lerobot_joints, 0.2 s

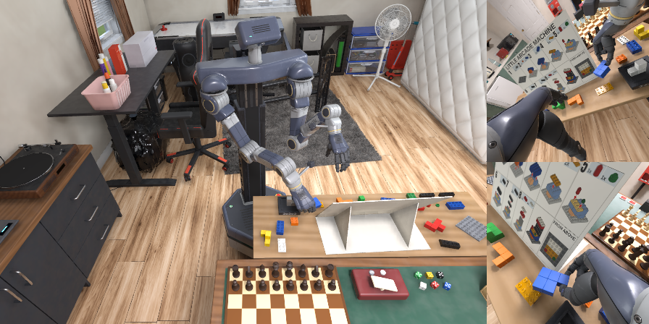R joints -44 40 27 70 -4 -76 15, 537 99 73, -22 31 -93, 97 19 -17, 6, tips 15 33 124, 16 64 125, 6 44 67, -10 41 59, -21 40 53. L joints 2 11 24 132 12 -108 -20, 380 279 162, 0 0 -100, -100 0 0, 96, tips 15 12 123, 21 -106 124, 4 -106 125, -13 -107 122, -28 -104 102. Torso joints 560. Base. Camera 1274 -323 1021, -76 14 -64, 23 97 -5
{"right_j1.pos": -43.8, "right_j2.pos": 39.6, "right_j3.pos": 26.7, "right_j4.pos": 70.4, "right_j5.pos": -4.3, "right_j6.pos": -76.0, "right_j7.pos": 15.0, "right_grip.pos": 7, "right_thumb_x.pos": 15.1, "right_thumb_y.pos": 32.5, "right_thumb_z.pos": 123.7, "right_index_x.pos": 15.9, "right_index_y.pos": 64.2, "right_index_z.pos": 124.8, "right_middle_x.pos": 6.4, "right_middle_y.pos": 43.7, "right_middle_z.pos": 66.6, "right_ring_x.pos": -10.1, "right_ring_y.pos": 41.4, "right_ring_z.pos": 58.6, "right_little_x.pos": -21.4, "right_little_y.pos": 39.8, "right_little_z.pos": 53.3, "left_j1.pos": 2.0, "left_j2.pos": 11.0, "left_j3.pos": 23.7, "left_j4.pos": 131.9, "left_j5.pos": 11.8, "left_j6.pos": -107.9, "left_j7.pos": -19.6, "left_grip.pos": 100, "left_thumb_x.pos": 15.0, "left_thumb_y.pos": 12.0, "left_thumb_z.pos": 123.1, "left_index_x.pos": 21.1, "left_index_y.pos": -105.7, "left_index_z.pos": 124.2, "left_middle_x.pos": 4.0, "left_middle_y.pos": -106.2, "left_middle_z.pos": 125.3, "left_ring_x.pos": -12.6, "left_ring_y.pos": -106.9, "left_ring_z.pos": 121.5, "left_little_x.pos": -28.2, "left_little_y.pos": -104.4, "left_little_z.pos": 102.2, "t1.pos": 559.7, "forward.pos": 0.0, "left.pos": 0.0, "turn_left.pos": 0.0}

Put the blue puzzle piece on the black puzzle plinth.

{"right_j1.pos": -43.6, "right_j2.pos": 40.1, "right_j3.pos": 26.6, "right_j4.pos": 70.7, "right_j5.pos": -4.4, "right_j6.pos": -76.8, "right_j7.pos": 15.0, "right_grip.pos": 0, "right_thumb_x.pos": 16.3, "right_thumb_y.pos": 42.7, "right_thumb_z.pos": 120.4, "right_index_x.pos": 17.3, "right_index_y.pos": 53.9, "right_index_z.pos": 122.0, "right_middle_x.pos": 6.4, "right_middle_y.pos": 43.7, "right_middle_z.pos": 63.6, "right_ring_x.pos": -10.2, "right_ring_y.pos": 41.6, "right_ring_z.pos": 57.1, "right_little_x.pos": -21.4, "right_little_y.pos": 40.8, "right_little_z.pos": 51.3, "left_j1.pos": 2.0, "left_j2.pos": 11.0, "left_j3.pos": 23.7, "left_j4.pos": 131.9, "left_j5.pos": 11.8, "left_j6.pos": -107.9, "left_j7.pos": -19.5, "left_grip.pos": 100, "left_thumb_x.pos": 15.0, "left_thumb_y.pos": 12.0, "left_thumb_z.pos": 123.1, "left_index_x.pos": 21.1, "left_index_y.pos": -105.7, "left_index_z.pos": 124.2, "left_middle_x.pos": 4.0, "left_middle_y.pos": -106.2, "left_middle_z.pos": 125.3, "left_ring_x.pos": -12.6, "left_ring_y.pos": -106.9, "left_ring_z.pos": 121.5, "left_little_x.pos": -28.2, "left_little_y.pos": -104.4, "left_little_z.pos": 102.2, "t1.pos": 559.7, "forward.pos": 0.0, "left.pos": 0.1, "turn_left.pos": 0.0}
